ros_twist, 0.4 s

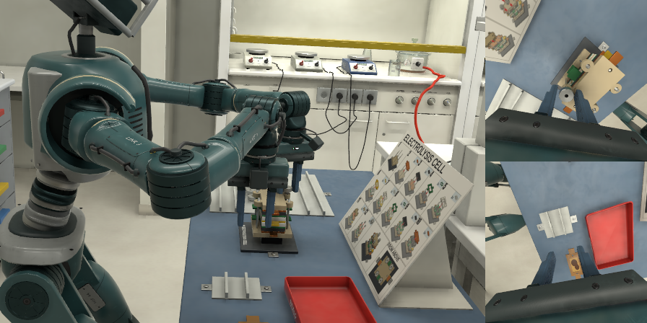R 356 -258 171, 0 0 -100, 99 -13 0, 42. L 498 55 125, 0 0 -100, -96 -28 0, 33. Base. Camera 128 -1343 619, 17 94 -29, 99 -16 5

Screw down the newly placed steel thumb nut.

right_twist: {linear: {x: 0.000, y: 0.000, z: 0.000}, angular: {x: 0.00, y: 0.00, z: 0.00}}
right_gripper: {position: 0.042}
left_twist: {linear: {x: 0.000, y: 0.000, z: 0.000}, angular: {x: 0.00, y: 0.00, z: 0.00}}
left_gripper: {position: 0.000}
cmd_vel: {linear: {x: 0.000, y: 0.000}, angular: {z: 0.000}}
